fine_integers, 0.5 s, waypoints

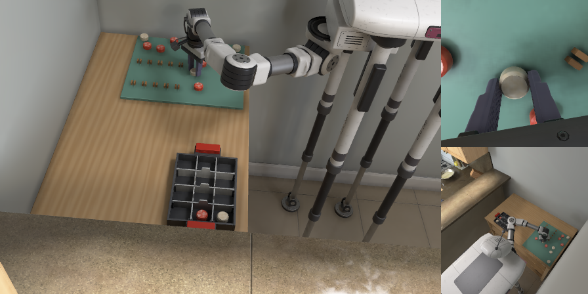R 659 -115 31, 0 0 -100, 69 -72 0, 31. Base. Camera 602 1287 1140, -4 -68 -74, -100 -3 8
65910,-11547,3111,29129,11752,15,3125,0,0,0

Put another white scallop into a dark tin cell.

65935,-10013,7826,29176,11809,60,3012,-3,15,2
